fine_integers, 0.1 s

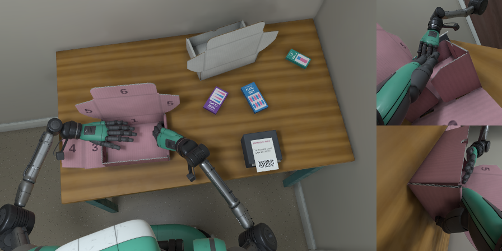R 528 -95 827, 69 -4 -72, 6 100 0, 7, tips 11 45 122, 21 65 124, 4 68 124, -13 68 122, -28 69 109. L 494 108 812, -14 -47 -87, -4 88 -47, 29, tips 56 -104 74, 27 -143 97, 5 -153 102, -18 -145 97, -40 -123 85. Base. Camera 127 -153 2111, 31 -1 -95, -5 -100 0
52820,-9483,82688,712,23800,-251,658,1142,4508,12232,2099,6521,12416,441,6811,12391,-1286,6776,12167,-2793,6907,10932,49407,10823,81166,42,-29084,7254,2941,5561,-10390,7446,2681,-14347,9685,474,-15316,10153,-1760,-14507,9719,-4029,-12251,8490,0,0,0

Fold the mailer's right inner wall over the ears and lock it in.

52954,-9678,80818,490,23561,-223,0,1628,5278,11921,2098,6329,12348,403,6865,12391,-1261,6572,12096,-2788,6890,10930,49571,10752,81034,56,-29054,7239,2925,5511,-10395,7437,2680,-14325,9708,482,-15319,10147,-1755,-14505,9723,-4027,-12237,8542,-3,-5,-3
